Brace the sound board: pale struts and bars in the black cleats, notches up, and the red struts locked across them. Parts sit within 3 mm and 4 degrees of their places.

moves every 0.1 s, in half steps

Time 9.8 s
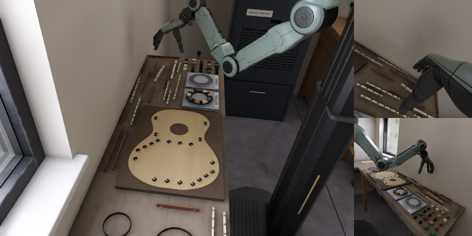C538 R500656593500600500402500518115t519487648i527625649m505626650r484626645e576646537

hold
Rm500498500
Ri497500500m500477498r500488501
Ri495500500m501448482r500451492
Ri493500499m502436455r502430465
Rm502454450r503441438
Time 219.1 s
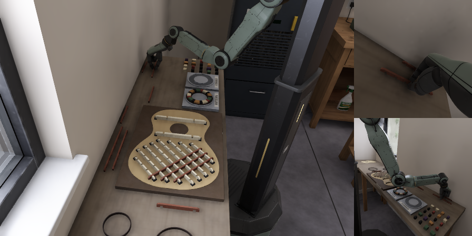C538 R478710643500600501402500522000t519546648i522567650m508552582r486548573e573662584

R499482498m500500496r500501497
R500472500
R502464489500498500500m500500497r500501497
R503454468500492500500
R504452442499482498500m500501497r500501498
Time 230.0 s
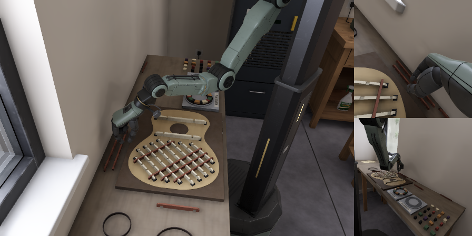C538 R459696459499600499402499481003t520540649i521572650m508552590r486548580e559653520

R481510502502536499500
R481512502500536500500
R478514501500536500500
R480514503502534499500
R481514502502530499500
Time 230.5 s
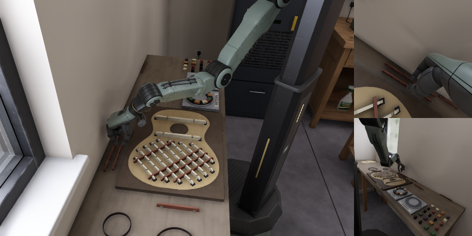C538 R454700460501600500401501515003t520540649i521572650m508552590r486548580e553647513

R487518500501522502500
R494522499
R500520503500502500500
hold
hold
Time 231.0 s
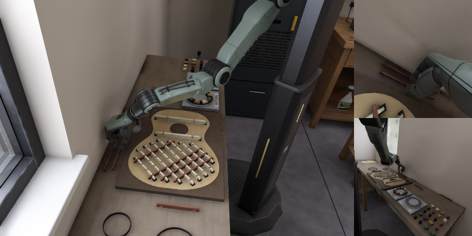C538 R452704460500600500402500522003t520540649i521572650m508552590r486548580e551644511

hold
hold
R502514499
R500528500501502502500t500504499i500497499m500500498r500500499
R500530500t500501500i500500501m499500500r501500500
R500522500t500501500i500500501r501500500
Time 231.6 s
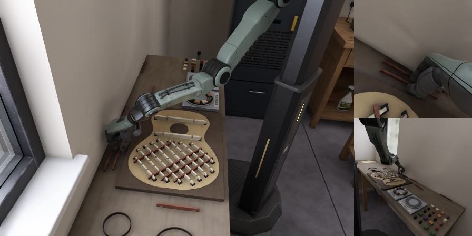C538 R453709460500600501403500523000t520542648i521571650m508552589r487548579e551643510

Rt500503499i500498499m500500498r500500498
R501502502t500501500i500498499m500501500r499500500
Rt500499500
Ri500501501m500500501
Rr500500501
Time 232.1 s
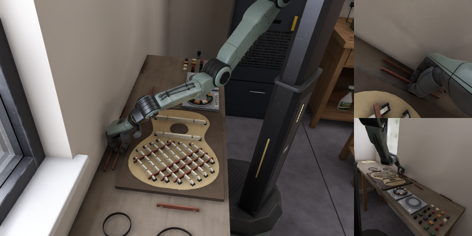C538 R453710460499600500403499523000t520542648i522570650m508553589r486548579e551643510

Rt500501500
Rt499504500i500497500
R500502500i500496500
Rt500504500i501495500
Rt500504500i500495500
Rt501502499i501497499
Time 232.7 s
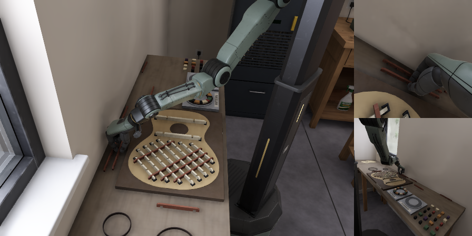C538 R452710460499600500403499523000t519545649i522567651m508553589r486548580e551643510

Rt501506498i501493497m500500497r500500497
Ri501493497m500500496r500500496
Rt501508498i501492497
Rm500500496r500500496
R500498500m500500496
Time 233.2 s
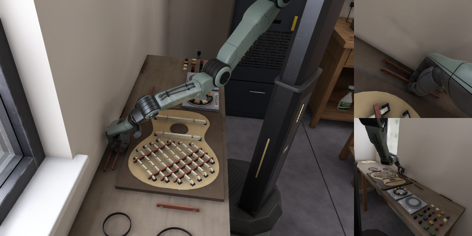C538 R453710460499600500403499523000t519546648i522567650m508553585r486548575e551643510

R500494500m500500496r500500497
R500486500t501507498m500500496r500501497
R500476500
R502468499500498500500m500500496r500501497
R510466500500490500500
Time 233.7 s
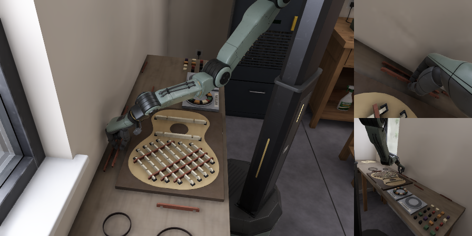C538 R453705460500600500402499522000t519546648i522566650m508553579r486549571e552644510

R517468499500480500500m500501497r500501497
R524476499500470500500
R528478497500464500500
R528482497500464500500r500502499
R526484498500464500500
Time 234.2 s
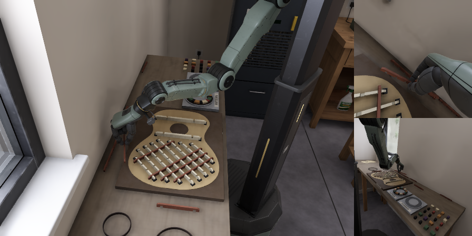C538 R459698459499600500400499494000t519546648i522566650m508554576r486551568e558652517

R526486498500464500500
R524488499500462500500
R524490499500462500500
R524490499498464501500
R523490497497464500500
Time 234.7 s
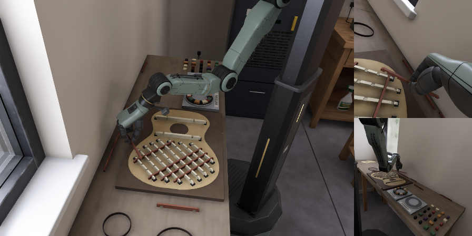C538 R466695459497600500409498459000t519546648i522566650m508554576r486552567e563657523

R524494499499464498500
R524494499500464500500
R524496499500464500500
R523496497500464500500
R523498497499464498500
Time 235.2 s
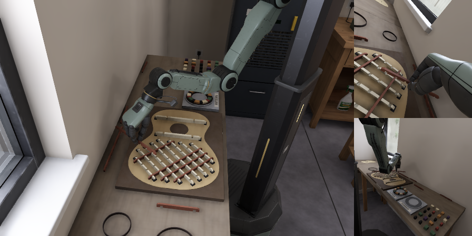C538 R473693458497600499428497430000t519546648i522566650m508554576r486552567e564659527

R524498499499462498500
R524498499497462500500
R523498497497464500500
R523498497500464500500
R524500499500464500500
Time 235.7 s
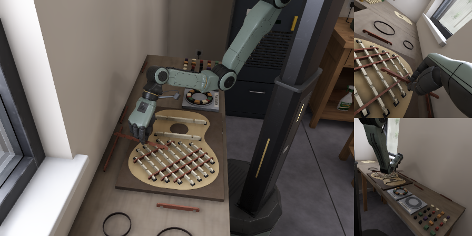C538 R480693457497600497458496409000t519546648i522566650m508554576r486552567e562658529

R524500499499464498500
R524500499499464498500
R523500497499464498500
R525500496499464498500
R526502498500464500500
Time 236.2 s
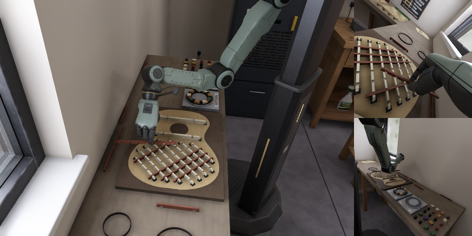C538 R487693456499600495491495400000t519546648i522566650m508554576r486552567e559657529

R527504499500464500500
R527502499499462498500
R526502498499462498500
R528506497499464498500
R530510497499464498500
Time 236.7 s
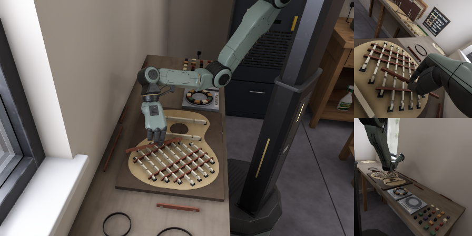C538 R494694456500600494527495404000t519546648i522566650m508554576r486552567e556654527

R530512497499466498500
R529514498499470498500
R523518497500474500500
R514522499502484499500
R506522501
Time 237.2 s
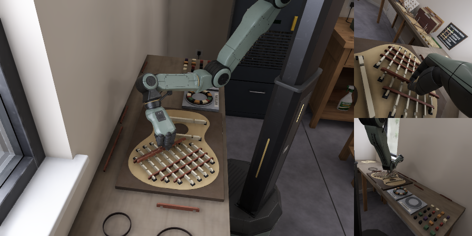C538 R501699455502600494551494414000t519546648i522566650m508554576r486552567e554652524

R501512502
R500504500
R500500500
hold
hold
R498500501500500503500
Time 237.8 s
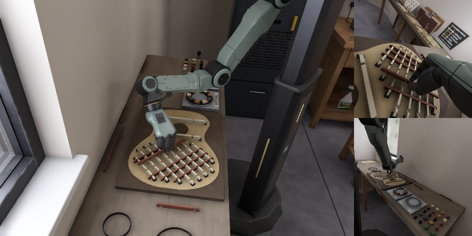C538 R501701455503600495551494414000t519546648i522566650m508554576r486552567e554652524

R498500501501498504500
R500506500
R500510500
R502510499
R503508498
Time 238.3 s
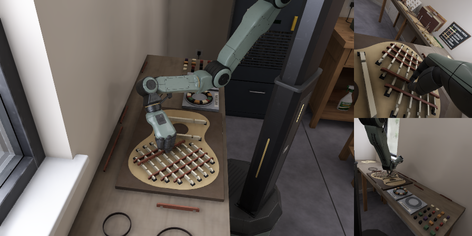C538 R501702455501600495552495415000t519546648i522566650m508554576r486552567e555653524

R503508498
R502508499
R500508500
R500508500
hold
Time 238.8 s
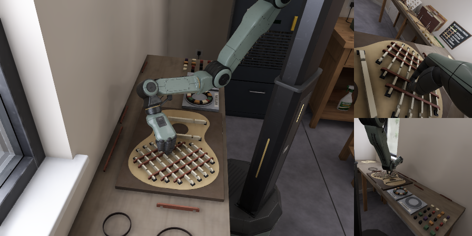C538 R501705455501600495552495415000t519546648i522566650m508554576r486552567e555653524

hold
Ri501494498
Rt500503499i500497499
Rt500499500i500499500
Ri500501500
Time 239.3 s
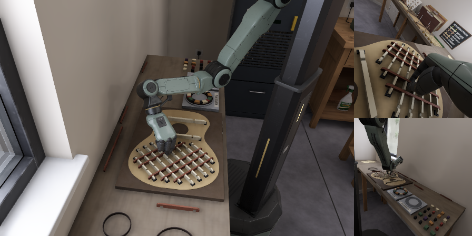C538 R501705455501600495552495415000t519545649i522567650m508554576r486552567e555653524

Rt500499500
Ri500501500
Rt501499500i500502500
Rt500496500i499504500
hold
